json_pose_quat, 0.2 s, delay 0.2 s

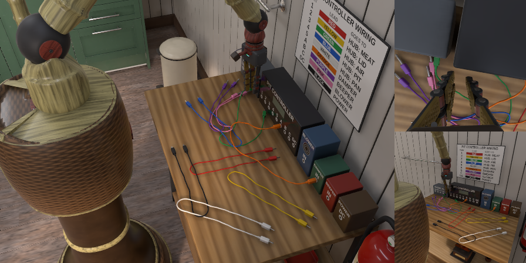R 695 154 98, 2 -4 -100, 23 -97 5, 22. Base. Camera 160 -952 1088, 19 68 -71, 96 -29 -3
{"arm": {"position": [0.695, 0.154, 0.098], "rotation": [0.022, 0.993, 0.118, 0.007], "gripper": 0.022}, "base": [0.000, 0.000, 0.000]}

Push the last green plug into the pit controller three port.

{"arm": {"position": [0.697, 0.094, 0.089], "rotation": [0.077, 0.905, 0.417, 0.032]}}
